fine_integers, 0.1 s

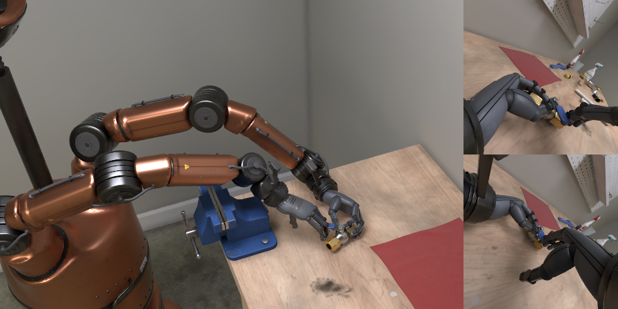R 634 190 38, 19 9 -98, 98 -2 19, 69, tips 13 -2 104, 16 78 105, 3 80 105, -10 81 102. L 709 222 35, 30 -94 -15, -95 -31 9, 12, tips 14 -24 103, 18 -38 98, 4 -59 107, -12 -65 102. Camera 1067 -770 1181, -42 64 -65, 88 47 -10
63444,18976,3827,21756,21441,3011,6869,1263,-231,10409,1572,7773,10534,308,8024,10521,-1041,8105,10196,70909,22221,3480,15890,-10631,12806,1218,1377,-2396,10312,1767,-3831,9806,380,-5917,10679,-1180,-6474,10230

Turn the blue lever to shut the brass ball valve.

62572,20681,3538,21204,22147,2997,5330,1255,-242,10406,2537,5784,10538,314,8036,10592,-1036,8126,10194,71484,20668,2938,16191,-10527,12887,34,1847,-6493,8034,1714,-3496,9713,423,-4170,9987,-974,-5622,10047
